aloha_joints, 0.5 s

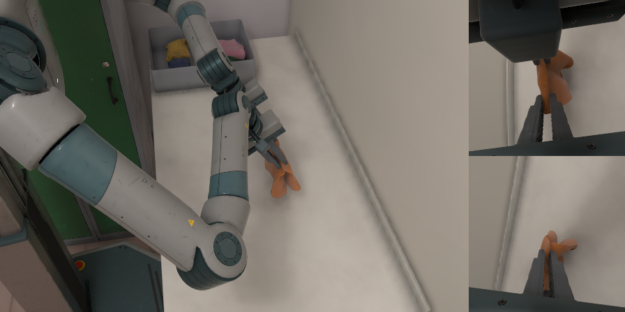R joints 42 34 -65 117 24 -89 -22, 596 -138 163, 51 3 -86, -86 0 -51, 9. L joints 63 19 -93 107 31 -71 2, 597 -54 164, 48 -27 -83, -87 0 -50, 13. Torso joints 936. Base. Camera 258 -855 1029, 20 65 -73, 95 -30 -1
[1.092, 0.340, -1.625, 1.875, 0.543, -1.237, 0.027, 0.10, 0.726, 0.591, -1.143, 2.051, 0.424, -1.545, -0.386, 0.07, 0.936, 0.000, 0.000, 0.000]

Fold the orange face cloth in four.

[1.121, 0.341, -1.603, 1.854, 0.653, -1.229, -0.009, 0.05, 0.776, 0.583, -1.132, 2.022, 0.539, -1.579, -0.402, 0.04, 0.936, 0.000, 0.000, 0.000]
